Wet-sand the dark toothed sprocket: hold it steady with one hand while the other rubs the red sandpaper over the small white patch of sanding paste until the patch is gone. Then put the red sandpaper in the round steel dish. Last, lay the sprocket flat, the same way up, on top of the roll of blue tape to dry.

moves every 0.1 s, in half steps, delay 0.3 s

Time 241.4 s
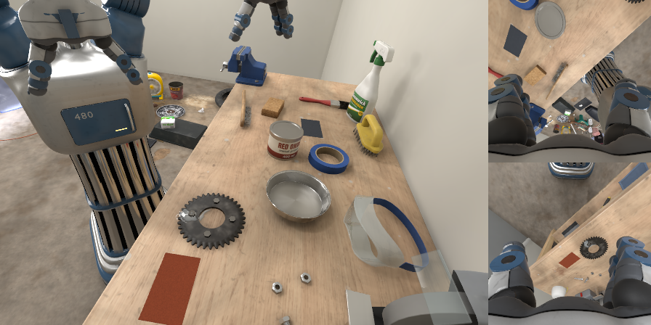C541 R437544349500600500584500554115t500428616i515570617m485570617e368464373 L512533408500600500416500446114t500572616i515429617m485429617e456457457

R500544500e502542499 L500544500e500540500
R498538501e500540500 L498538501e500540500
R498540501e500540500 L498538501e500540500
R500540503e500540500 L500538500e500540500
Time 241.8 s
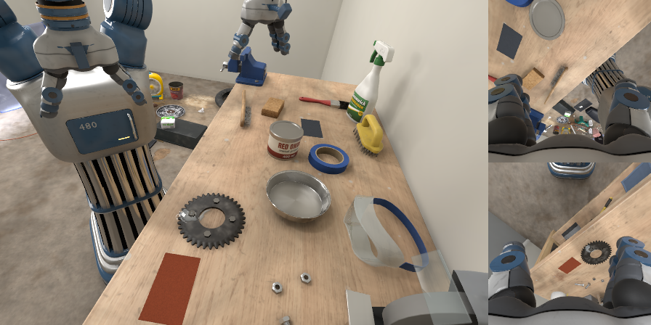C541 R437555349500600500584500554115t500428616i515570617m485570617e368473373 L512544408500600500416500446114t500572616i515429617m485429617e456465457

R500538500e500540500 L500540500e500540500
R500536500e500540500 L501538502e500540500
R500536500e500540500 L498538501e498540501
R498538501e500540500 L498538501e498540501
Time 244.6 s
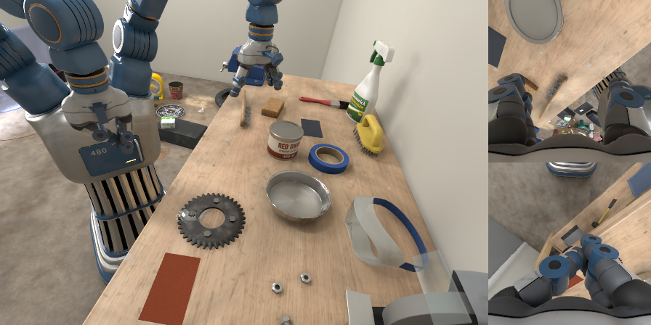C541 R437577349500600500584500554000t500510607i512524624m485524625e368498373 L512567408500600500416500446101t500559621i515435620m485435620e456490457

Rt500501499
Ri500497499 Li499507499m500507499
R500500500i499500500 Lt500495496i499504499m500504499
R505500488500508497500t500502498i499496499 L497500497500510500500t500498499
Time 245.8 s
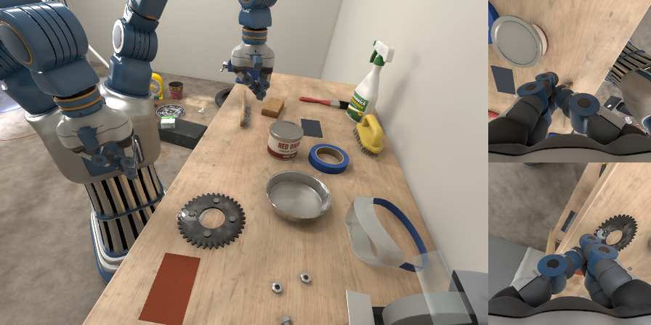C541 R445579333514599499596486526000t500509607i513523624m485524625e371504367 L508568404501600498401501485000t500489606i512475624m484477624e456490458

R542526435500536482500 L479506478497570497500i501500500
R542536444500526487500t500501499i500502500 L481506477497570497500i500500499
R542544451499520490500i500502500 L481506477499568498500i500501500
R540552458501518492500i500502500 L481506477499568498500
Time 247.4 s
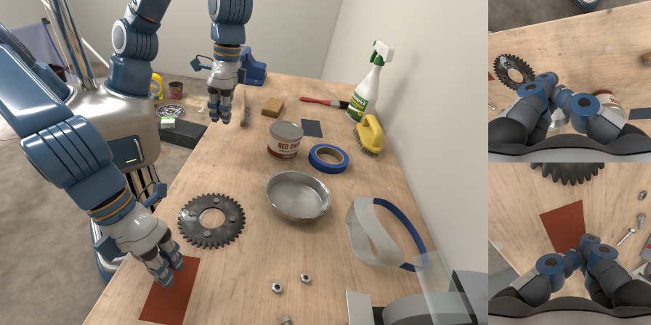C541 R471600298539591483583458463000t500509607i513523624m485524624e391540358 L491574384497599491533510594000t500489606i512475624m484477624e459493454

hold
R497516500500496500500t500502499 Li500502499
R496534498500492500500 Li500503499
R496538498500494500500
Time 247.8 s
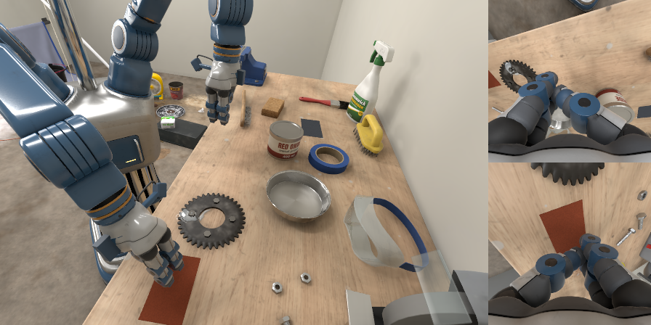C541 R470599298539591483583458463000t500509607i513523624m485524624e391540358 L491574384495599490538511592000t500489606i512475625m484477624e460493453

R497530500t500501499i499501500 Li499500500
R500526503500498500500t500501498i499497499
R498522501i499501500
Rt500501499 Li500501500
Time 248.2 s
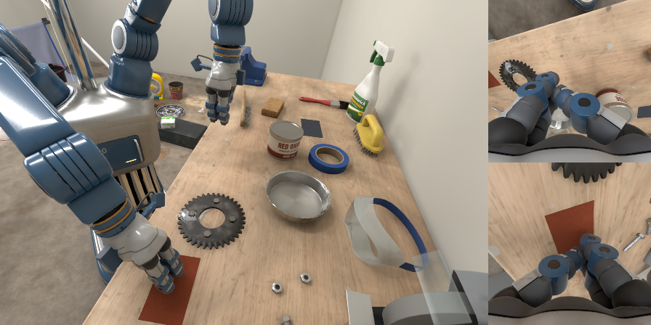C541 R470605297539591484584458466000t500509607i513523624m485524624e391543357 L491574384495599490537511592000t500489606i513477624m484477624e460493453

Li500501500
R500504500m499500500
Ri498502500
Rt500501499m499501499
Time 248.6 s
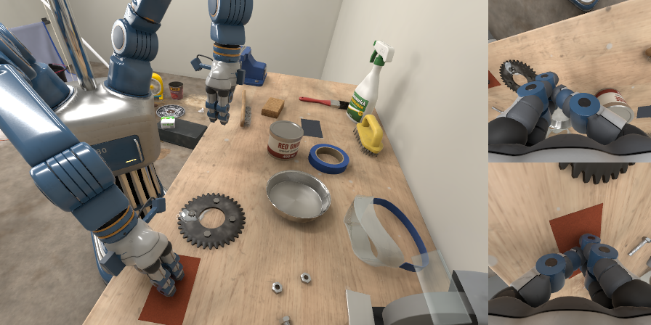C541 R470609298540590484584457467000t500509607i513522624m485524625e391545356 L491573384496599490537511592000t500489606i512475624m484477624e460493453

R496504501m499501499 Li500502499
R484506503m499497498
R468508506501502502500i498502499m499502499
R452508512501506502500i498502499m499497498
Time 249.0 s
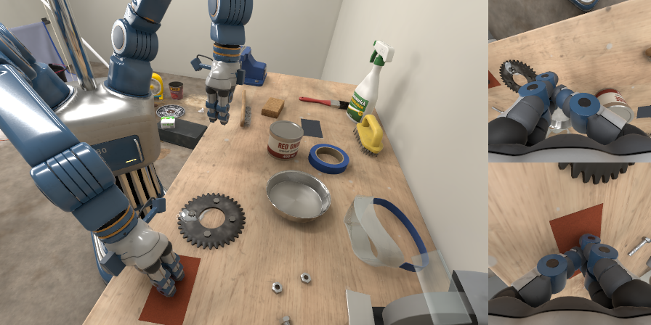C541 R470609298540590484584457467000t500509607i513522624m484523624e391545356 L491574384496599490537511592000t500489606i512475625m484477624e460493453

R440508516501508502500i498498498m500498498
R435508516501508502500i498502499m500502499
R438508516503506503500i498499498m500499498
R448508513503506503500t500501499i499503499m500502499
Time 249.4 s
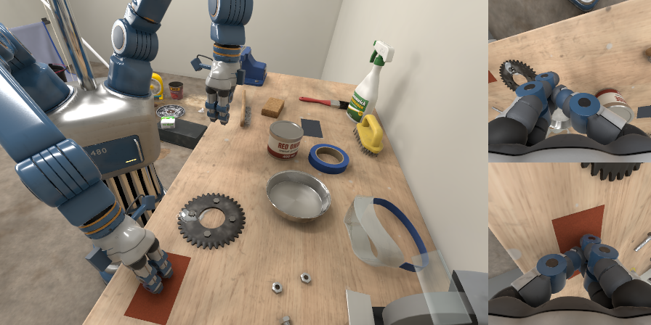C541 R464609299540590483583456466000t500509607i512524624m484523624e386536355 L491574384495599490537511592000t500489606i513477624m484477624e460493453

R461502509t500502499i499501499m500500499
R478484505m501499499
R493464501m501499499
R499454493501486502500i501502502m501498500
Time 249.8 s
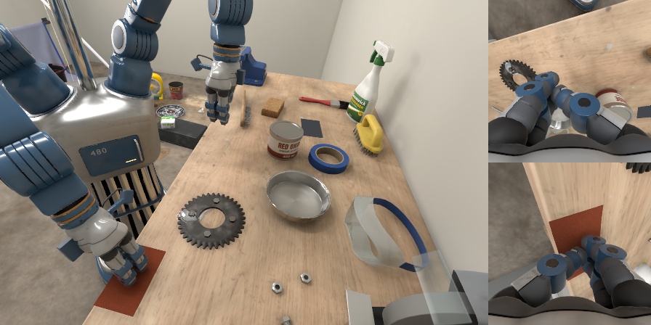C541 R451610302539590481581457461000t500510606i512526623m484526623e377524355 L491574384495599490537511592000t500489606i513477624m484477624e460493453

R502462487500470500500m500499501
R501478483500466500500i501501501
R501490486500472500500i501496500m500498501
R500496494500484500500m500497500
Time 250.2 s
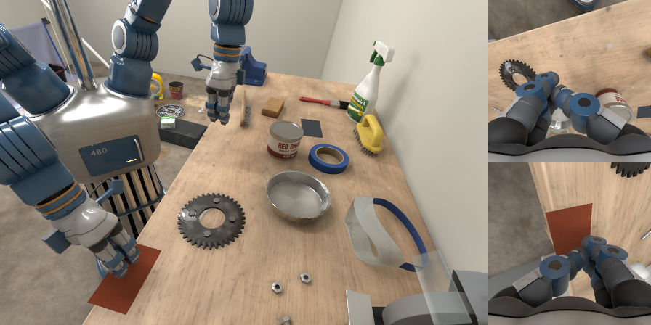C541 R450602302540591485584458467000t500511605i511527624m484524623e374521355 L491574384495599490537511592000t500489606i513477624m484477624e460493453

Rm500499500
hold
Ri499500500m500501500
Rt500495504i500498499
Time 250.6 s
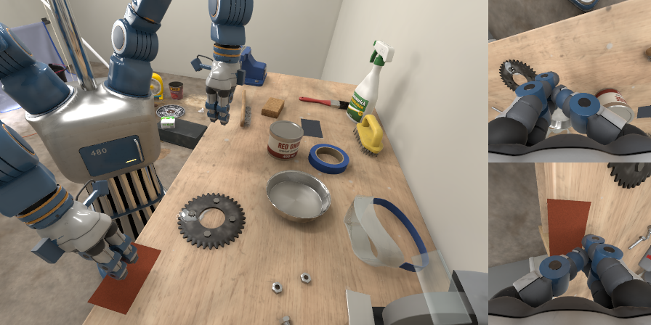C541 R450600299542591492589458482000t500511605i512526625m484523624e371525351 L491574384495599490537511592000t500489606i513477624m484477624e460493453

R500498500t500493505
Rt500493505
Rt500492504
Rt500492504
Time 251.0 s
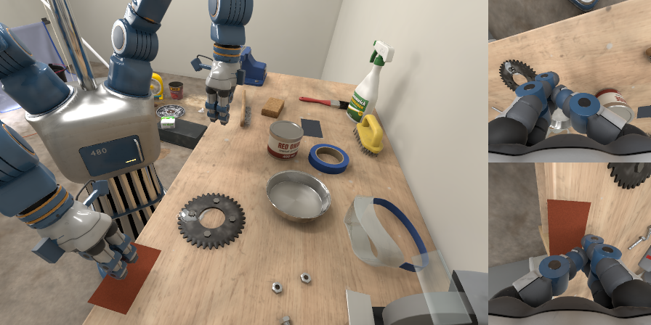C541 R450601299542591492589458482000t500510607i512524624m484523624e371526351 L491574384496599490537511592000t500489606i513477624m484477624e460493453

Rt500492503
Rt500492503
Rt500491502
Rt500491501
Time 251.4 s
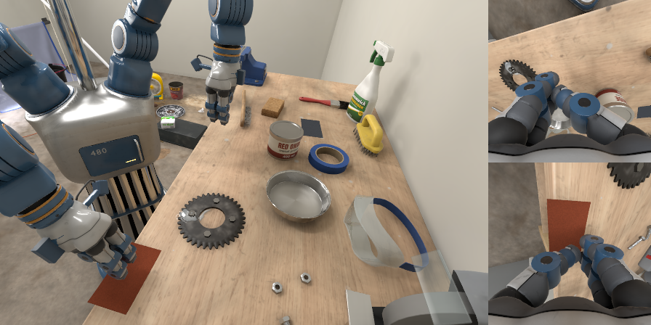C541 R450600299542591492589458482000t500501612i512523624m484524624e372526351 L491574384496599490537511592000t500489606i513477624m484477624e460493453

Rt500491501
Rt500489502
Rt500487503
Rt500485504
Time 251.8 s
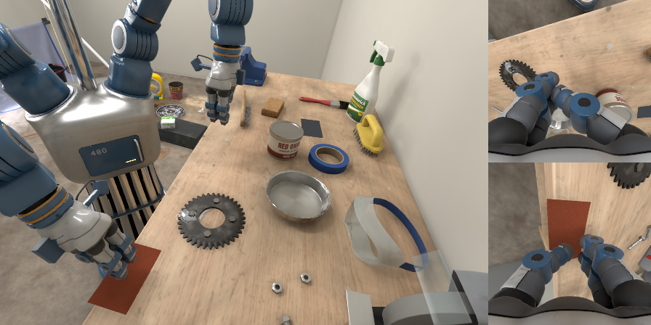C541 R450600299542591492589458482009t500492614i512523624m484524624e372526351 L491574384496599490537511592000t500489606i513477624m484477624e460493453

Rt500484503
Rt500484503
Rt500484501
Rt500483500
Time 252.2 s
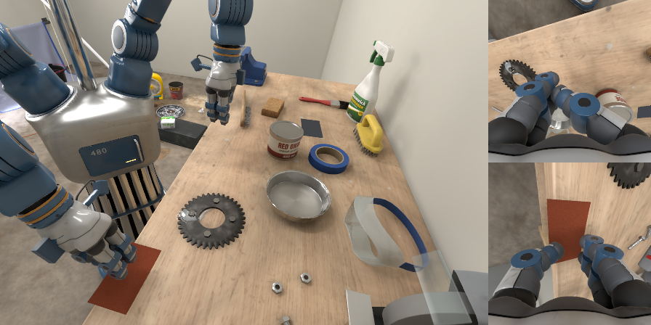C541 R450600299542591492589458482022t500479617i512523624m484524624e372526351 L491574384496599490537511592000t500489606i513477624m484477624e460493453

Rt500484499
Rt500483498
R498502501t500484497
R498516501
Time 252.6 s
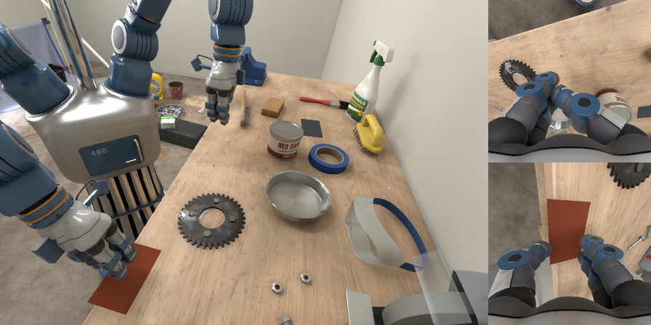C541 R450600299542591492589458482040t500461619i512523624m484524624e372526351 L491574384496599490537511592000t500489606i513477624m484477624e460493453

R498532501
R500538503
R500534503
R498526501
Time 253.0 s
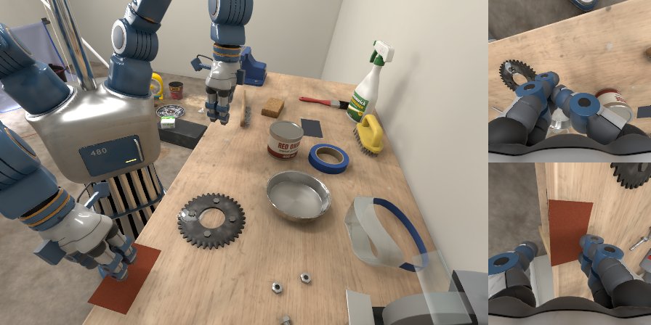C541 R450602299542591492589458482055t500446617i512523624m484524624e372526351 L491574384496599490537511592000t500489606i513477624m484477624e460493453

R496520501
R491512502
R484512503
R480510504
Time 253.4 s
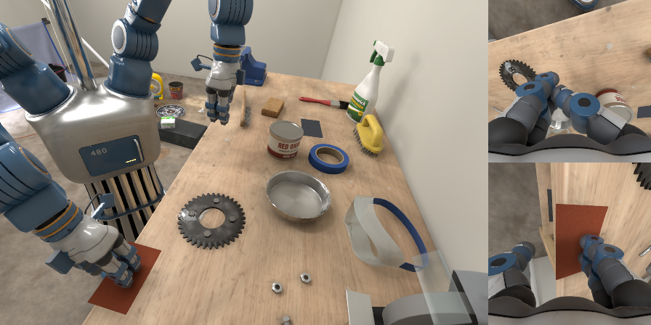C541 R450609300542590492589457482058t500443616i513523624m485524624e372529349 L491574384496599490537511592000t500489606i513477624m484477624e460493453

R480508504
R485508504
hold
hold
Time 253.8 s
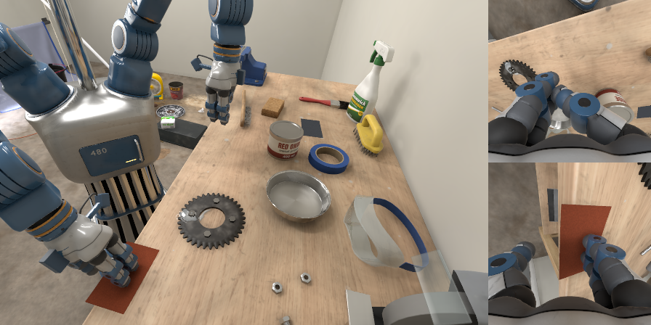C541 R448610300543590491588456482062t500443616i512527624m484528625e370528349 L491574384495599490537511592000t500489606i513477624m484477624e460493453

hold
Rt500519500i503508500m501504500
Rt500517503m501492499
Rt500513504i503508500
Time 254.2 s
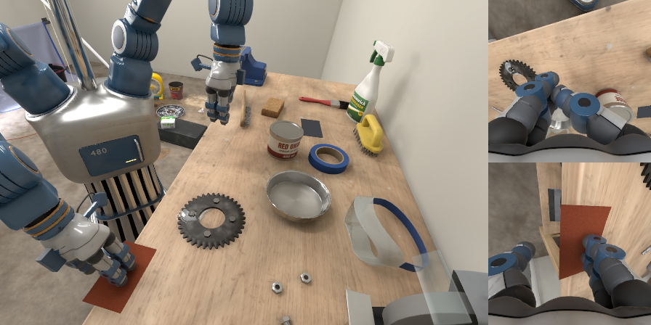C541 R446610300543590491588456482062t500443616i512527624m484528625e369527349 L491574384496599490537511592000t500489606i513477624m484477624e460493453

Rt500516500i502497499m500501500
Rt500518498i501492500m500508500
Rt500520497m500506500 L500500500
Rt500517496i500492500
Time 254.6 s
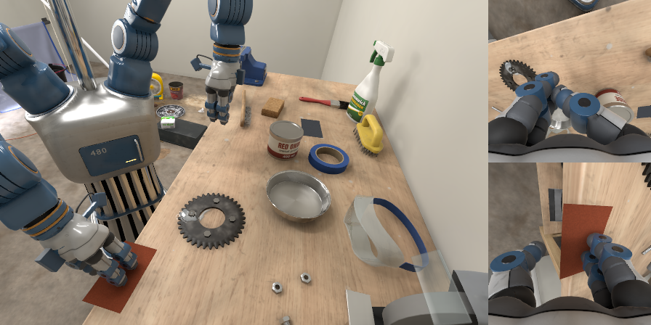C541 R446610300543590491588456482051t500457618i514533624m485528625e369527349 L491573384496599490537511592000t500489606i513477624m484477624e460493453

Rt500516496i500492499m500503500
Rt500516494i501492499
Rt500515494i501492499 L500500500
Rt500515493i502492498
